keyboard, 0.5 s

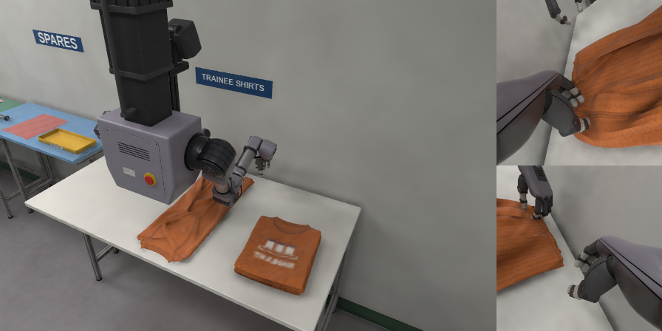R 78 993 1514, 0 100 0, -13 0 99, 37, tips 15 21 124, 23 73 125, 5 73 125, -13 74 122, -34 74 109. L -160 1080 1648, 0 100 0, -100 0 5, 32, tips 15 -23 124, 23 -71 125, 5 -71 125, -13 -71 121, -33 -72 110. Base. Camera 1900, 1 53 85, 100 -2 0

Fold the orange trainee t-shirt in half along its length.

L> f1 w1 x11 thumb 1 -11 -2 index 0 4 -1 middle 0 3 0 ring 1 7 0 little 1 6 0
